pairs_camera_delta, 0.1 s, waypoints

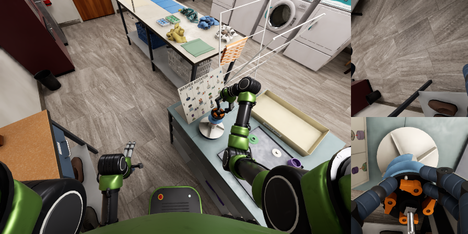R 292 -56 834, 1 56 83, 75 54 -38, 28, tips 0 -23 146, 12 20 146, -12 23 146. L -233 215 720, -1 -12 99, 1 99 12, 126, tips 0 75 145, 12 -74 147, -12 -74 147. Base. Camera 915, 0 -54 -84

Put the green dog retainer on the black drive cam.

R: position x=+0 y=-1 z=-2 rotation rx=+0.1 ry=+0.1 rz=+0.0 grip=+1 thumb thumb_x=+0 thumb_y=+0 thumb_z=+0 index index_x=+0 index_y=+1 index_z=+0 middle middle_x=+0 middle_y=+0 middle_z=+0 | L: position x=+1 y=+0 z=+0 rotation rx=+0.2 ry=-0.1 rz=+0.1 | base forward=+1 left=+0 turn_left=+0.0
